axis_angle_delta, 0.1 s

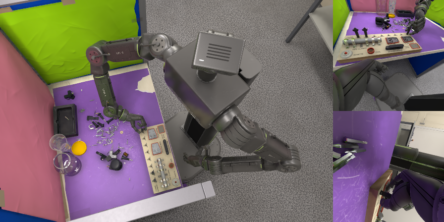R 264 -123 39, 13 85 -52, -99 14 -2, 14, tips 13 20 104, 12 58 106, 6 37 62, -8 34 56, -18 33 50. L 120 127 41, -48 -49 -73, -88 30 38, 81, tips 13 10 103, 18 -89 104, 3 -90 105, -11 -90 102, -24 -88 86. Base. Camera 457 249 1385, -25 -26 -93, -79 61 4

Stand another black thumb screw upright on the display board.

right position: -0.1 -0.4 0.5; gripper: 1.4; thumb: 0.0 0.0 0.0; index: 0.0 0.0 0.0; middle: 0.0 -0.1 0.0; ring: 0.0 0.0 0.0; little: 0.0 0.0 -0.1
left position: 0.0 0.0 0.0
base: 0.0 0.0 0.0
